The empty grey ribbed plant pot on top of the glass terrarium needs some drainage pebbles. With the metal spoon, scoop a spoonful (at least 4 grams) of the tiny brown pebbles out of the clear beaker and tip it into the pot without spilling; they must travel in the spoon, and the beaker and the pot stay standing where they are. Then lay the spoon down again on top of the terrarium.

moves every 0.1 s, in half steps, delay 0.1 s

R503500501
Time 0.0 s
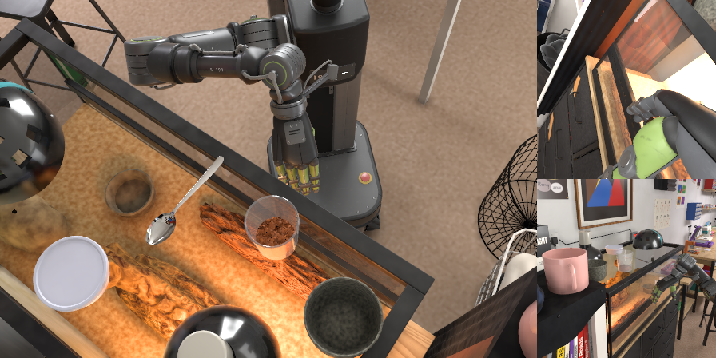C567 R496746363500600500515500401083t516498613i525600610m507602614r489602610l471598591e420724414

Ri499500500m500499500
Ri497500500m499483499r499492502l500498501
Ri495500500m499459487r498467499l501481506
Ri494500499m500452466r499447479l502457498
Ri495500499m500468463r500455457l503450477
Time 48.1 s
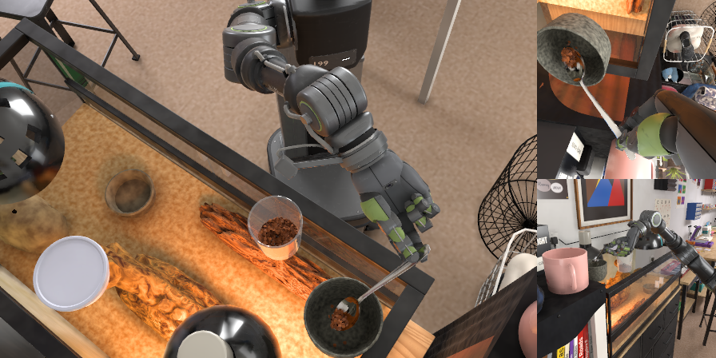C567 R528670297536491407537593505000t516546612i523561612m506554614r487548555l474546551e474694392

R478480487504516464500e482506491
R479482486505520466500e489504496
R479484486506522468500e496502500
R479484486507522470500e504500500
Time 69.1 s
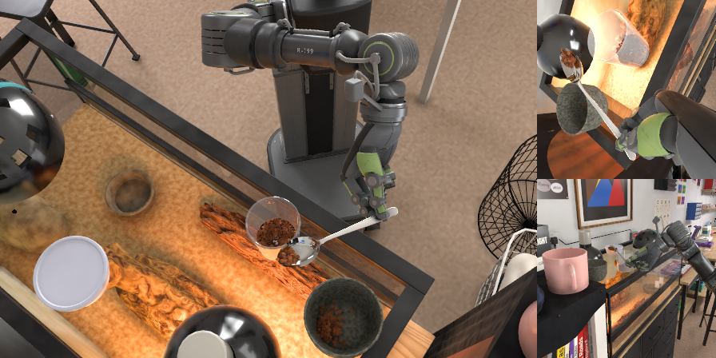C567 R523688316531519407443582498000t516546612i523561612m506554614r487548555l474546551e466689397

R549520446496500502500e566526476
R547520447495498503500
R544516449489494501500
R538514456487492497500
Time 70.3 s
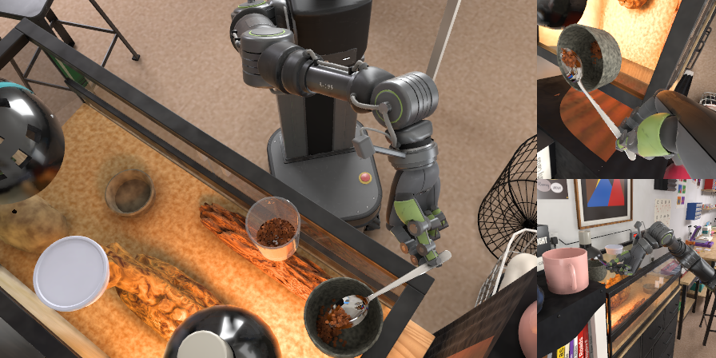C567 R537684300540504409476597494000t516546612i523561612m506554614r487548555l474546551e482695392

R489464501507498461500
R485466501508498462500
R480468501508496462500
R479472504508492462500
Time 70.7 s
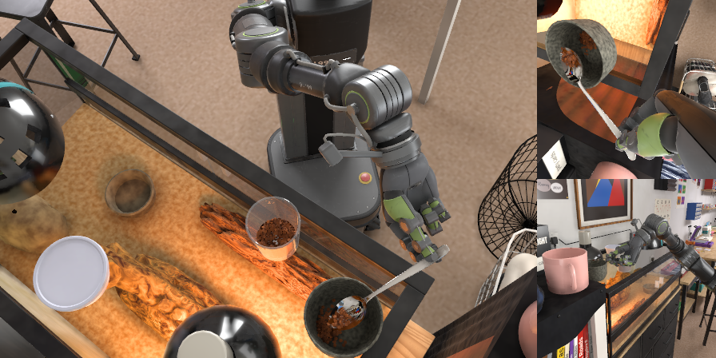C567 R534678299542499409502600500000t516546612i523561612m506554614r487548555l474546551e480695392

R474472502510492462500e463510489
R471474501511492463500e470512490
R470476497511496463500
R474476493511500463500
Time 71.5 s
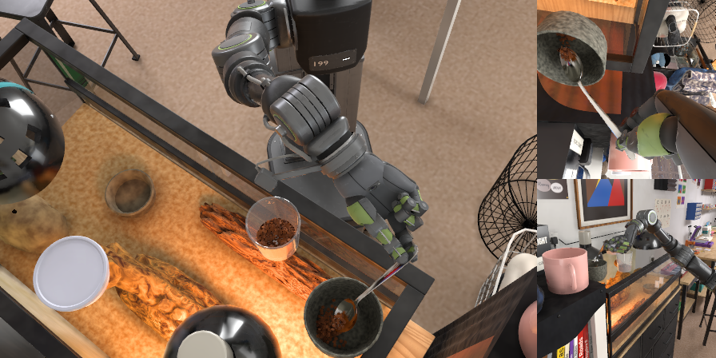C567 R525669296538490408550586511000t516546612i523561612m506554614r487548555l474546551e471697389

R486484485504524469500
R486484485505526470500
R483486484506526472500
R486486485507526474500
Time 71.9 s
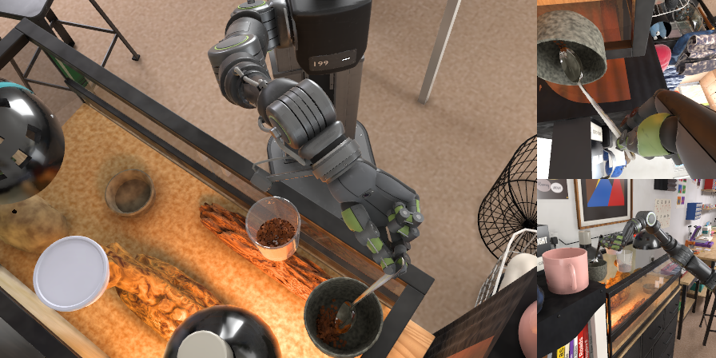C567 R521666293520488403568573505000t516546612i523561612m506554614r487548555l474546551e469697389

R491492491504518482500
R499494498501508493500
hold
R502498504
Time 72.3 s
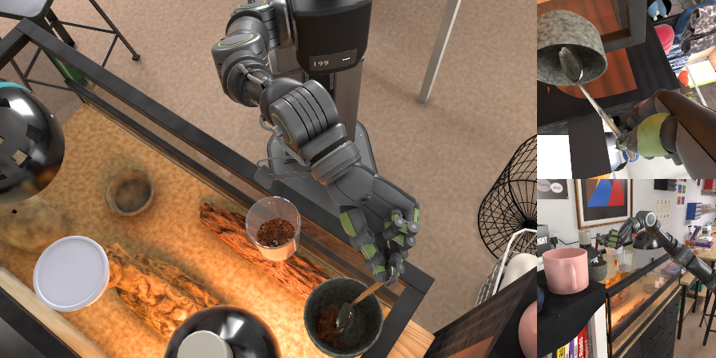C567 R519665290509489401576566500000t516546612i523561612m506554614r487548555l474546551e471697390

hold
hold
hold
R510484515493496513500
R518472527487492522500
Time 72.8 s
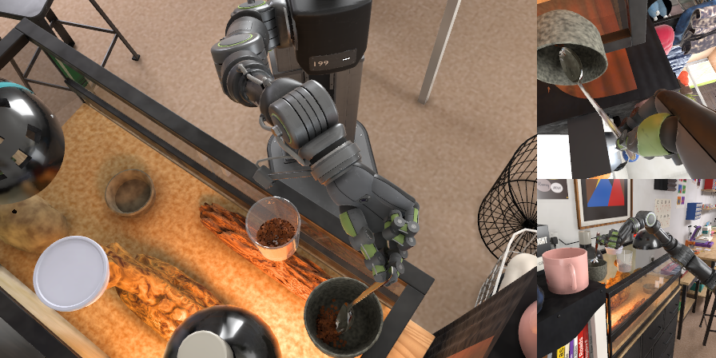C567 R518665290509489401575566500000t516546612i523561612m506554614r487548555l474546551e471697390

R521466534482488531500
R521470534483486533500
R520478530485486532500
R514484529487488533500
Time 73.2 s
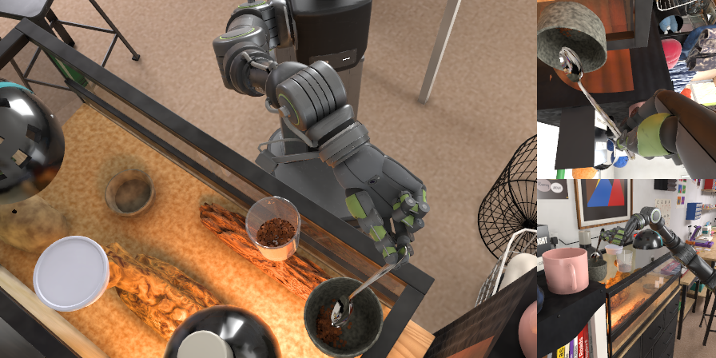C567 R522660295518482403563578497000t516546612i523561612m506554614r487548555l474546551e472694392

R483490533497492535500
R449492541510498538500
R424494549516504537500
R420500551519506538500
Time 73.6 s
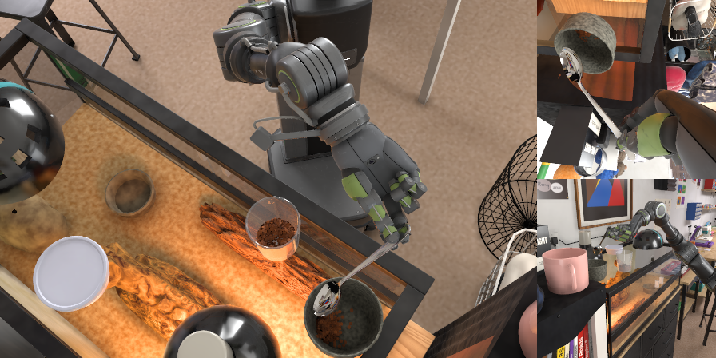C567 R519658301528485405543590498000t516546612i523561612m506554614r487548555l474546551e472691394

R419508547521508537500
R416518546522508536500e481490512
R413528546524508535500e461498506
R410536547524508535500e447502506
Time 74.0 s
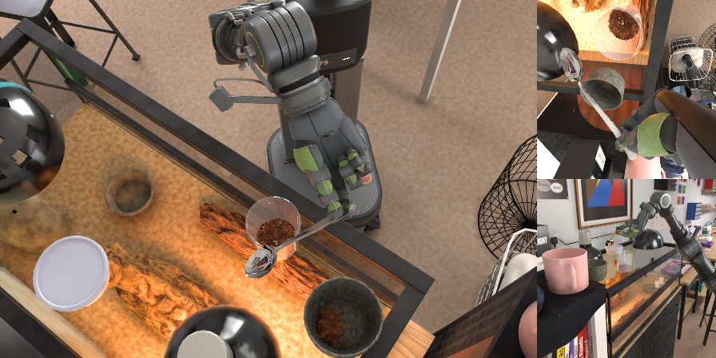C567 R504659310526504403521597509000t516546612i523561612m506554614r487548555l474546551e470688398

R407542546525510532500
R410550547527510531500
R413556546527508531500
R417558544527508531500
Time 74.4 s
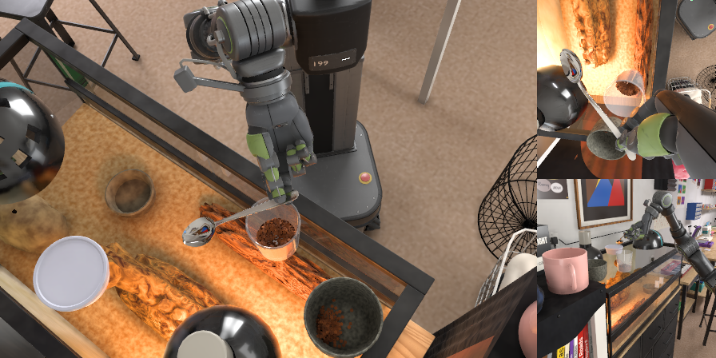C567 R485668318518524404500597524000t516546612i523561612m506554614r487548555l474546551e458689400

R417564539529508530500
R418566537529508530500e449508523
R423572534529508528500e450510525
R425576533529508528500e451510527
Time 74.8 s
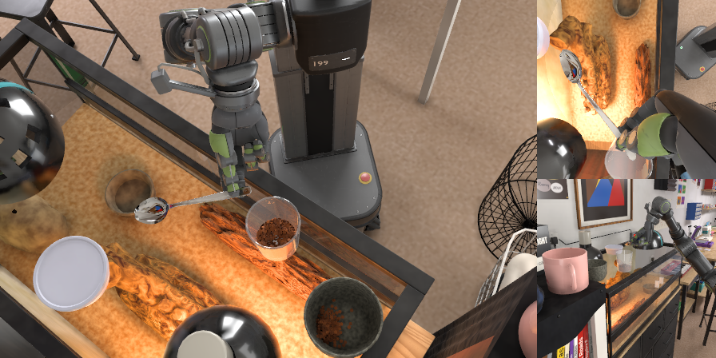C567 R469680326506543410482589541000t516546612i523561612m506554614r487548555l474546551e447691402

R428578531529506528500e453518519
R433578527527506527500e458518519
R457566517518504518500e469518513
R484550508
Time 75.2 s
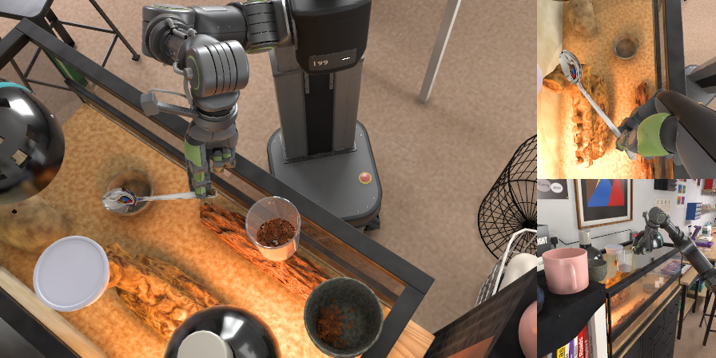C567 R454696332494558419469576557000t516546612i523561612m506554614r487548555l474546551e437694407

R502534504
R505524502
R504514503
hold
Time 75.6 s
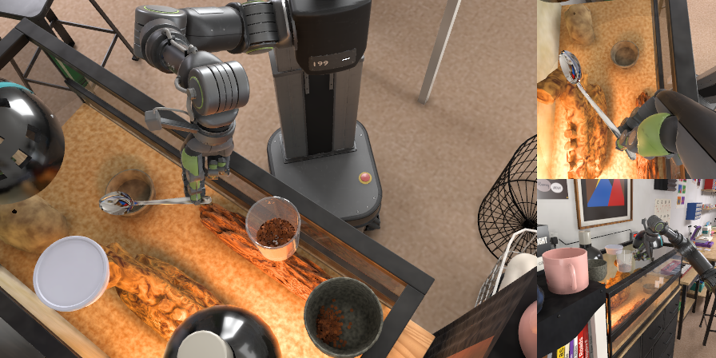C567 R451704333491561421467573560000t516546612i523561612m506554614r487548555l474546551e433697408

hold
Rt503531482i500485495m497474481
hold
hold
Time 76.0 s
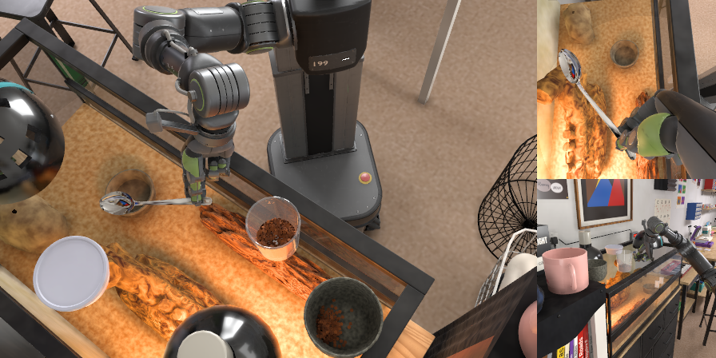C567 R451705333491561421467573560000t516546612i524561612m506554614r487548555l474546551e433697408

Ri498489496
R503498501
hold
hold
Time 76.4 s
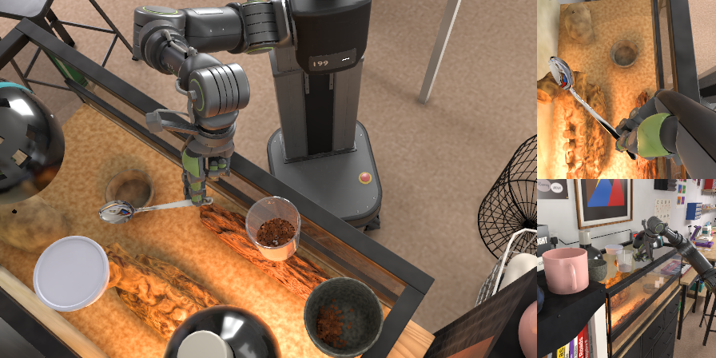C567 R451705333491561421467573560000t515544612i526558612m506554614r487548555l474546551e433697408

R503496501t501518493i499495499m499486492
R503492501t500499500i500501500m500499500
R504490503m500501500
R504490504t500499500i500503501m500502500
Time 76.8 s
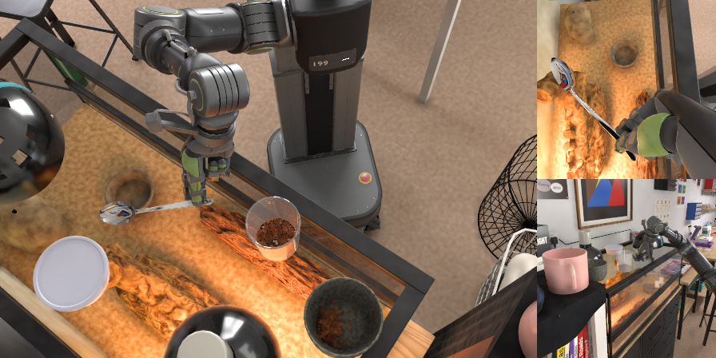C567 R451705333491561421467573560000t515543613i525558612m506554614r487548555l474546551e433697408

R503492510t500500499i500504501m500502499
R504494516496500502500t500499499i500505501m500503499
R504496527494500501500t500491500i500509502m500512500r500498502l500500502
R504494534489500501500t501487500m500516500r500499503l500499503
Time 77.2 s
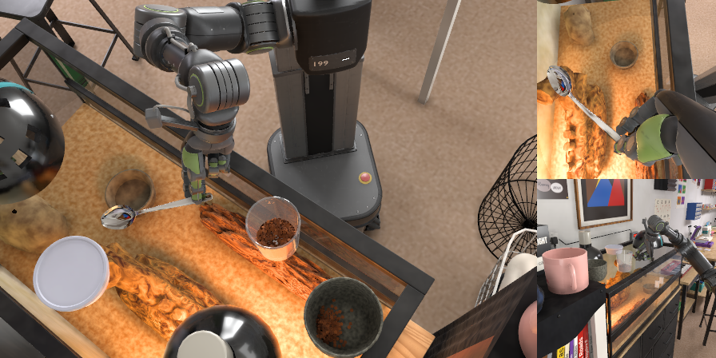C567 R451703334490561421467573560002t516541613i525561612m506557614r487548555l474546551e433697409

R504486540482500500500t501492501m501510501r500499505l500499505
R506476539479500502500t500499500i501502500m501502500
R517466530479500502500t500496501i501506501m501505501
R528456520479500502500t500499500i500504500m500501500r500500502
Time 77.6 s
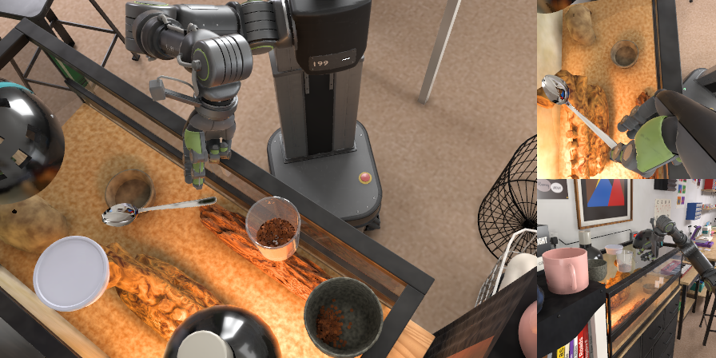C567 R452701340490552415466579552020t516531613i525566613m507569614r487547560l474544555e428699414

R537450511479500502500t500493500i500510501m500506500l500500501
R538448508480500501500t500499500i500503500m499500500r500500502l500500501
R536448509480500501500t500494500i500508500m500506500r500499502l500499502
R534450510479500502500t500498500i500503500m500502500e513484500
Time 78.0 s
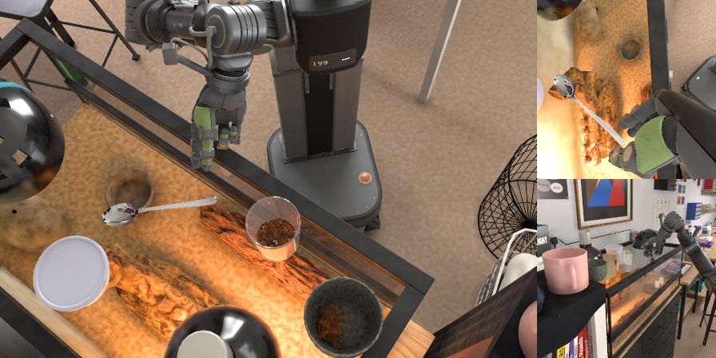C567 R457692343490539409466585540028t516528613i525571614m507573614r487547562l474544557e429696416

R534450510479500502500t500493500i500510500m500507500
R534454510480500501500t500489500i501514500m500510500
R523468506487500500500t500484500i501518499m500515500
Rt500482500i500519497m500517500
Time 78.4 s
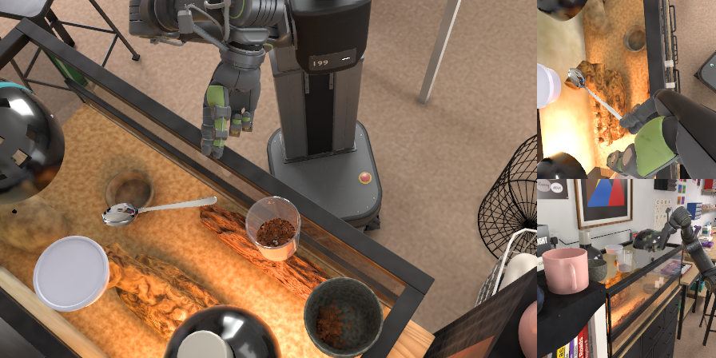C567 R463682345489526404465589529041t516521613i525577614m507580614r487546563l474543558e432692417

Rt500482500i500518496m500518500
hold
R503500501
hold
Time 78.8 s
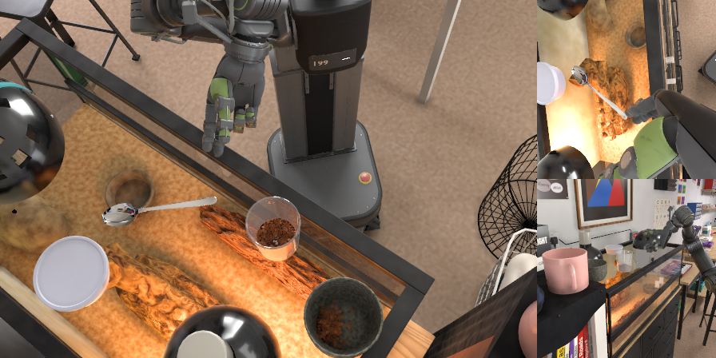C567 R464680345489524403465590526082t516500614i526597611m507600615r487546563l474543558e433692417

hold
R505500502
hold
R504500500
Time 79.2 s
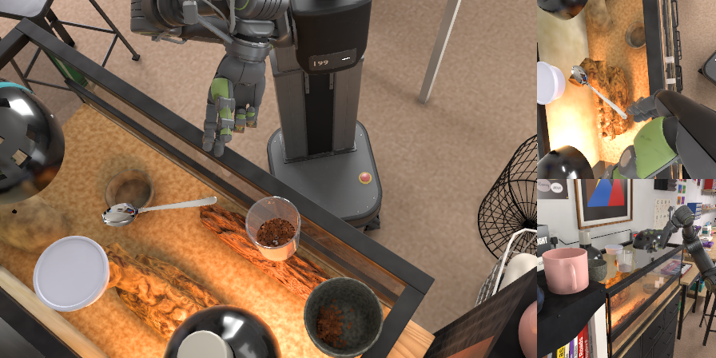C567 R465681345490524403465590526083t516498613i526600610m507602615r487546563l474543558e433692417

hold
hold
hold
hold
hold
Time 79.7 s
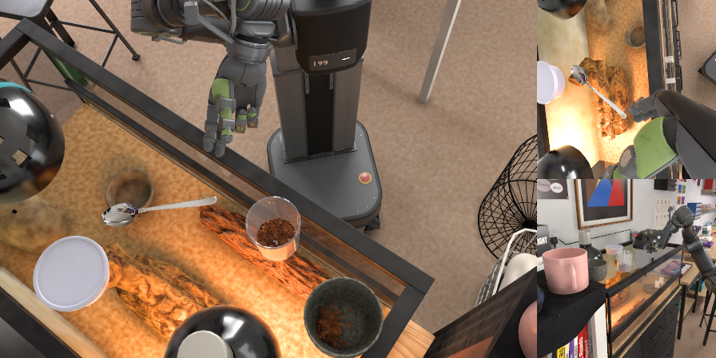C567 R465681345490524403465590526083t516498613i526600610m507602615r487546563l474543558e433692417

hold
hold
hold
hold
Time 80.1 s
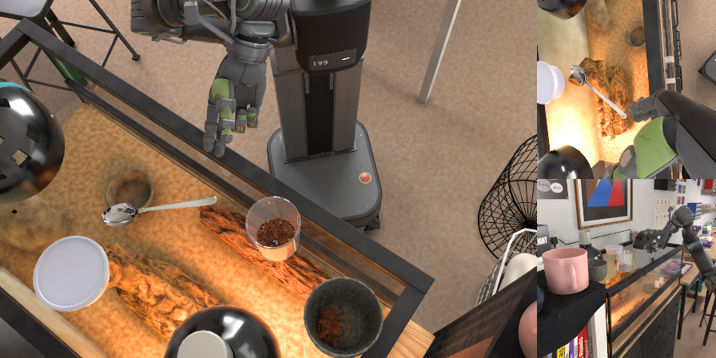C567 R465681345490524403465590526083t516498613i526600610m507602615r487546563l474543558e433692417

done
